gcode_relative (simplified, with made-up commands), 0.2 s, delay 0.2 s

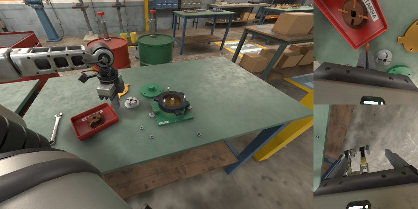R 341 -215 1067, 0 0 -100, 0 -100 0, 110. L 331 400 913, -1 0 -100, 90 44 -1, 4. Base. Head 34 43. Camera 109 47 1272, 61 41 -68, 56 -83 0

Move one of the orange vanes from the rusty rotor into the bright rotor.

T2 G91 G1 X34.8 Y-9.6 Z-3.6 A0.0 B0.0 C0.0 S0.0
